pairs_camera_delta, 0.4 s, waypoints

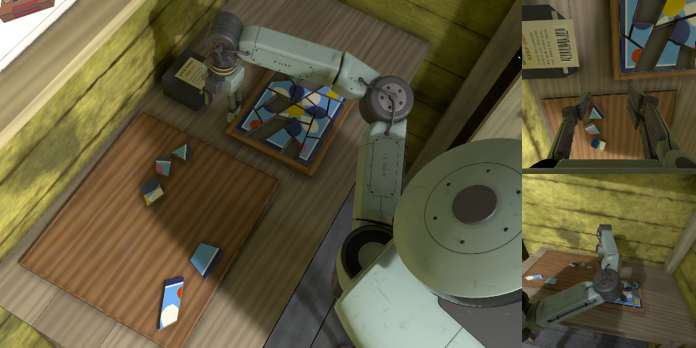R -96 -168 1384, -8 48 87, 84 50 -19, 59. Base. Camera 1267, 9 -48 -87

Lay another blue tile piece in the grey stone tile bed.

position x=-103 y=+101 z=-56 rotation rx=-0.8 ry=+4.0 rz=+7.3 | base forward=+0 left=+0 turn_left=+0.0
